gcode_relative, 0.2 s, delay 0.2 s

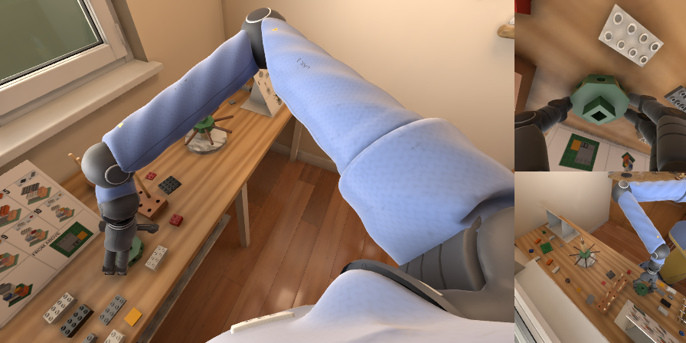R 524 224 28, 12 35 -93, -94 33 0, 86, tips 0 -56 176, 15 52 178, -15 53 178. Base. Camera 127 -34 689, 59 -26 -76, -40 -91 0

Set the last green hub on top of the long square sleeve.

G91 G1 X0.1 Y-0.3 Z25.8 A0.0 B0.0 C0.0 S71.4
